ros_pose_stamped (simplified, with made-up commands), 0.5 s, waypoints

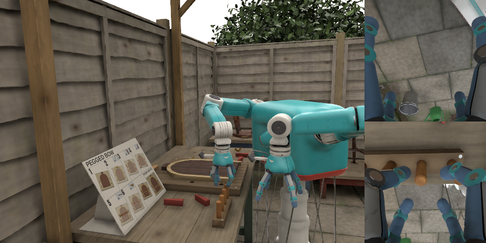R 404 93 124, -1 0 -100, -98 -19 1, 51, tips 0 -32 124, 32 0 123, 0 32 123, -32 0 123. L 350 405 186, 0 0 -100, 0 -100 0, 126, tips 0 73 123, 73 0 123, 0 -73 123, -73 0 123. Base. Camera 852 1161 557, -25 -95 -15, -96 26 -4
right_pose: {position: {x: 0.4041, y: 0.0927, z: 0.1240}, orientation: {x: 0.773, y: -0.635, z: -0.002, w: 0.004}}
right_gripper: {position: 0.0508}
right_thumb: {thumb_x: 0.0000, thumb_y: -0.0320, thumb_z: 0.1235}
right_index: {index_x: 0.0324, index_y: 0.0000, index_z: 0.1227}
right_middle: {middle_x: 0.0000, middle_y: 0.0322, middle_z: 0.1234}
right_ring: {ring_x: -0.0321, ring_y: 0.0000, ring_z: 0.1232}
left_pose: {position: {x: 0.3498, y: 0.4054, z: 0.1857}, orientation: {x: 1.000, y: 0.000, z: -0.001, w: 0.000}}
left_gripper: {position: 0.1261}
left_thumb: {thumb_x: 0.0000, thumb_y: 0.0727, thumb_z: 0.1231}
left_index: {index_x: 0.0728, index_y: 0.0000, index_z: 0.1231}
left_middle: {middle_x: 0.0000, middle_y: -0.0728, middle_z: 0.1231}
left_ring: {ring_x: -0.0728, ring_y: 0.0000, ring_z: 0.1231}
base: {forward: 0.0000, left: 0.0000, turn_left: 0.000}

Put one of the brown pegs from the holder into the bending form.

right_pose: {position: {x: 0.4037, y: 0.0990, z: 0.1220}, orientation: {x: 0.772, y: -0.635, z: -0.003, w: 0.000}}
right_gripper: {position: 0.0510}
right_thumb: {thumb_x: 0.0000, thumb_y: -0.0322, thumb_z: 0.1236}
right_index: {index_x: 0.0325, index_y: 0.0000, index_z: 0.1227}
right_middle: {middle_x: 0.0000, middle_y: 0.0323, middle_z: 0.1233}
right_ring: {ring_x: -0.0319, ring_y: 0.0000, ring_z: 0.1239}
left_pose: {position: {x: 0.3501, y: 0.4050, z: 0.1853}, orientation: {x: 1.000, y: 0.000, z: -0.001, w: 0.000}}
base: {forward: -0.0008, left: 0.0000, turn_left: 0.001}
